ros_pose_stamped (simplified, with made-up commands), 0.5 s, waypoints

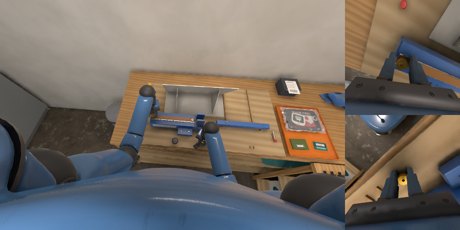R 377 -156 827, 0 1 -100, 50 87 0, 23. L 509 165 909, 0 0 -100, 25 -97 0, 32. Base. Camera 94 6 1711, 46 4 -89, 9 -100 0
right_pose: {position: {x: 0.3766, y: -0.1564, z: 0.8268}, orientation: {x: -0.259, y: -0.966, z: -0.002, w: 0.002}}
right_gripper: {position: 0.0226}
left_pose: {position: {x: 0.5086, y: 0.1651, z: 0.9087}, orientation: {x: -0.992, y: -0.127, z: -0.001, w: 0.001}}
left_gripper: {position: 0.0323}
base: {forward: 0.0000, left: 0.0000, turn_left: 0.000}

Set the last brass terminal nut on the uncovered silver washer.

right_pose: {position: {x: 0.4207, y: -0.1260, z: 0.9513}, orientation: {x: -0.312, y: -0.950, z: 0.002, w: 0.001}}
right_gripper: {position: 0.0002}
base: {forward: -0.0001, left: 0.0001, turn_left: 0.000}
